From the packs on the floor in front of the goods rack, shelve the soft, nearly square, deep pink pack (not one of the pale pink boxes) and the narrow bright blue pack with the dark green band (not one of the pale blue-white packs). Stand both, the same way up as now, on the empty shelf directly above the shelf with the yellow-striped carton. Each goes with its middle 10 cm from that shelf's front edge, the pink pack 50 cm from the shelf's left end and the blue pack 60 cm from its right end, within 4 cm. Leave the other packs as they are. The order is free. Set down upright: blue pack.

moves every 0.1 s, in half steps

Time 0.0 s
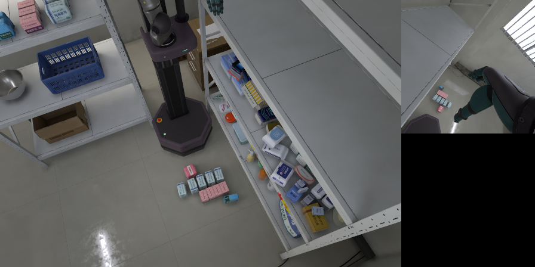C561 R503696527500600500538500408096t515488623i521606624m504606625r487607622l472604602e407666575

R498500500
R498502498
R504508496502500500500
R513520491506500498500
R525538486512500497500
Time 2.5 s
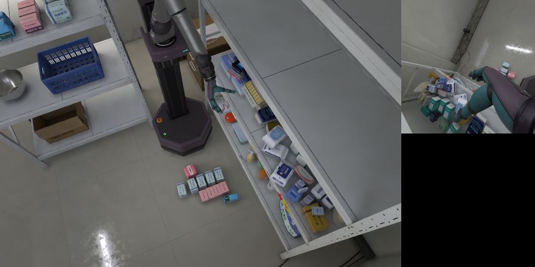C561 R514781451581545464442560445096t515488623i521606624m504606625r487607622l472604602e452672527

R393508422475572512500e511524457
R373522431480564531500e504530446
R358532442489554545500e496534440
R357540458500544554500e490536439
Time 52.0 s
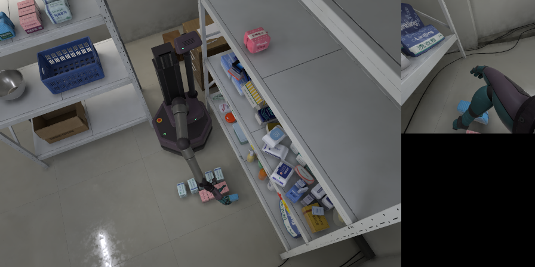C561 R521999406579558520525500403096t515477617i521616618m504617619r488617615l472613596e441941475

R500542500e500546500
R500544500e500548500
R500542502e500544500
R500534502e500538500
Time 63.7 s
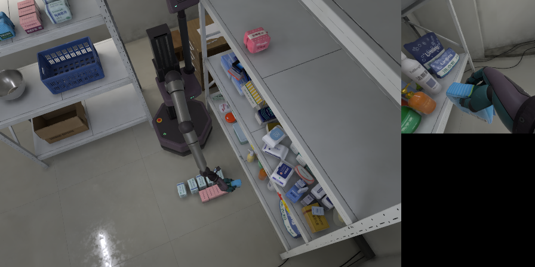C561 R530975409578558522527500404028t516523625i521565626m504566626r487562623l472562610e452889481

R498442502e498444498
R500438502e498438496
R500444502e498446498
R498448500e500452500
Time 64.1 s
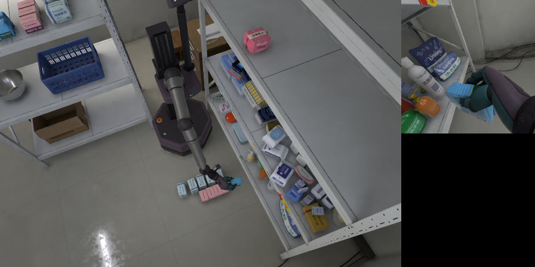C561 R530966409578558522527500404028t516523625i521565626m504566626r487562623l472562610e451878480

R498452502e500456502
R498448502e500454502
R498444502e500448500
R498446502e502450500
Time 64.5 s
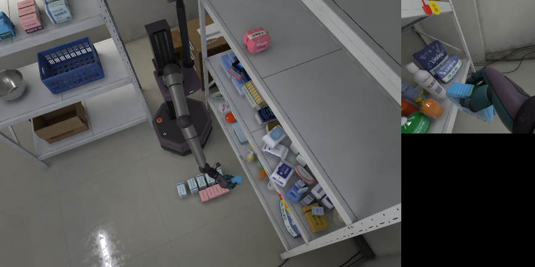C561 R530957409578558522527500404028t516523625i521565626m504566626r487562623l472562610e451870480

R498448502e502452500
R500452502e502456502
R500450502e502456502
R498446502e502452502
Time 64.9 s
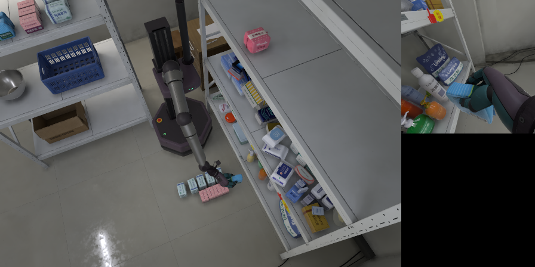C561 R530949409578558523527500404028t516523625i521565626m504566626r487562623l472562610e451862480

R498446502e502450502
R498446502e502452502
R500446502e502452502
R500442500e502448502
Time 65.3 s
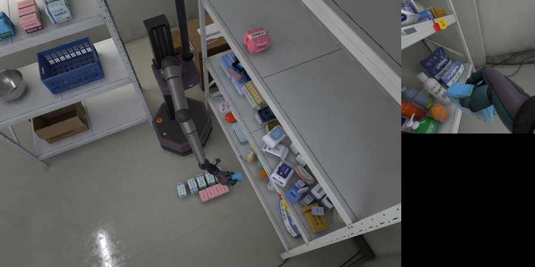C561 R530940409578558523527500404028t516523625i521565626m504566626r487562623l472562610e451853480

R498442500e500448500
R498446502e500450500
R498448502e500452500
R498452502e502456502
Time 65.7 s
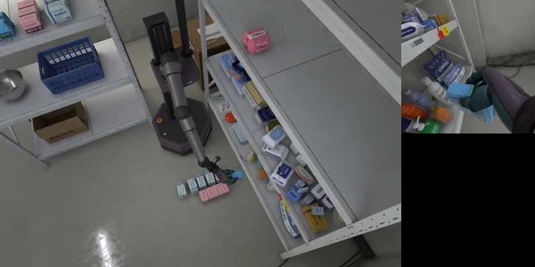C561 R530931409578558522527500404028t516523625i521565626m504566626r487562623l472562610e451843480

R498452502e502458502
R500448502e502454502
R500446502e502450500
R498450502e502454500
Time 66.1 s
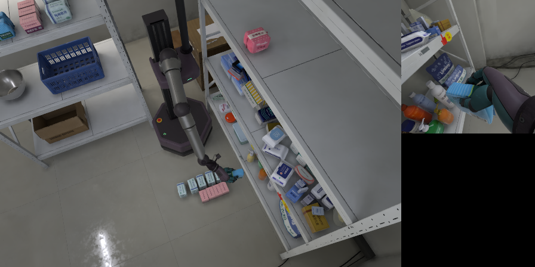C561 R530922408578558522527500404028t516523625i521565626m504566626r487562623l472562610e451835480

R498454502e502458502
R498452502e502458502
R500448502e502454502
R500448502e502454502
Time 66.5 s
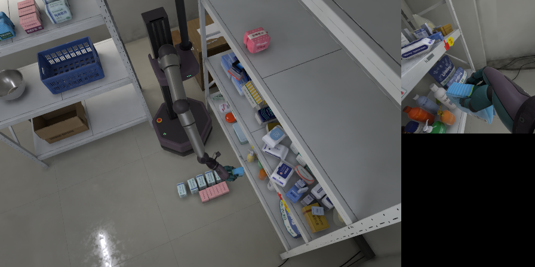C561 R530914409578558522527500404028t516523625i521565626m504566626r487562623l472562610e451827480

R498448502e500454502
R498446502e500452502
R498446502e502450502
R498448502e502452502
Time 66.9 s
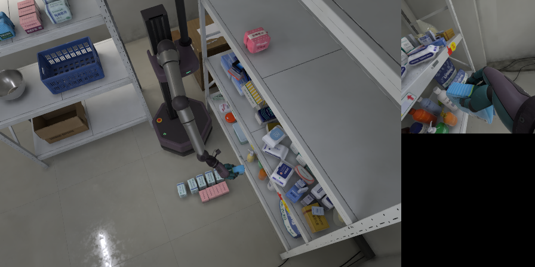C561 R530905409578558522527500404028t516523625i521565626m504566626r487562623l472562610e451818480

R498450502e502454502
R498450502e502456502
R498456502e504464506
R498466502e505474508
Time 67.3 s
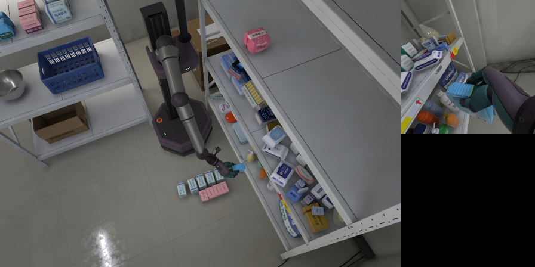C561 R530898409578558522527500404028t516523625i521565626m504566626r487562623l472562610e451810480

R500476502e505484508
R500484502
hold
hold
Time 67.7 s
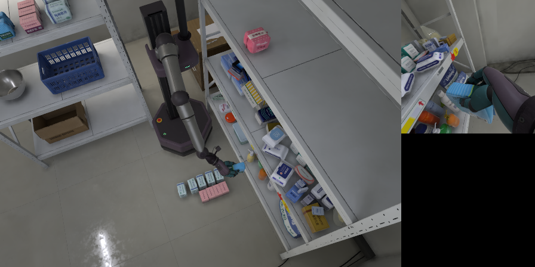C561 R530896409578558523527500404028t516523625i521565626m504566626r487562623l472562610e452808481

hold
hold
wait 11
R496466504
R492432505500498500500
